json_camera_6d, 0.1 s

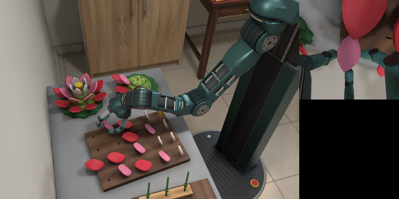R -178 101 1221, -61 65 46, 14 66 -74, 46, tips 0 -34 152, 29 17 152, -23 13 151. Base. Camera 1057, 3 -68 -74
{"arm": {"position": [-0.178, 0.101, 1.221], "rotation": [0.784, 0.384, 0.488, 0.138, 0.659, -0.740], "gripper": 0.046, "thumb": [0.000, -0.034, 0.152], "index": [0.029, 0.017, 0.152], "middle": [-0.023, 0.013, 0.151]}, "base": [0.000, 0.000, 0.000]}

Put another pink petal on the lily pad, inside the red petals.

{"arm": {"position": [-0.177, 0.088, 1.208], "rotation": [0.784, 0.383, 0.488, 0.138, 0.659, -0.739], "gripper": 0.031, "thumb": [0.000, -0.029, 0.151], "index": [0.023, 0.013, 0.150], "middle": [-0.022, 0.013, 0.150]}, "base": [0.000, 0.000, -0.001]}
